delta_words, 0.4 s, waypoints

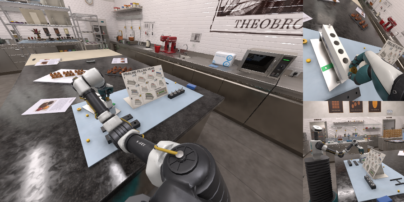R -295 395 566, -2 100 0, -7 -1 100, 15, tips 17 33 123, 25 58 125, 7 67 126, -10 40 58, -21 40 52. Base. Head -58 34. Camera 563, 2 58 81, 100 -4 0

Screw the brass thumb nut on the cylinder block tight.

R right 5 down 1 near 2 tipnear 1 cw 39 tipright 1 close 15t499516494i497489496m498487495r500500499l500500499
